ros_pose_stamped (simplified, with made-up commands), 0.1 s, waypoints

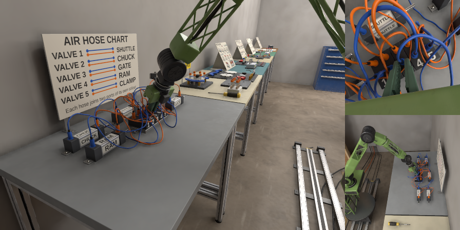R 915 10 56, 49 -16 -86, -31 -95 0, 11. Base. Camera 472 704 371, 41 -83 -37, -90 -44 1
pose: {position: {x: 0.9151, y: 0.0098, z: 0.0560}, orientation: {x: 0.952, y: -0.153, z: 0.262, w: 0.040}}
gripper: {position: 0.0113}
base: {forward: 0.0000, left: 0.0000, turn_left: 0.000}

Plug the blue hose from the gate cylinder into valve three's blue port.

pose: {position: {x: 0.9161, y: 0.0101, z: 0.0446}, orientation: {x: 0.953, y: -0.153, z: 0.257, w: 0.040}}
gripper: {position: 0.0000}
base: {forward: 0.0001, left: 0.0000, turn_left: 0.000}
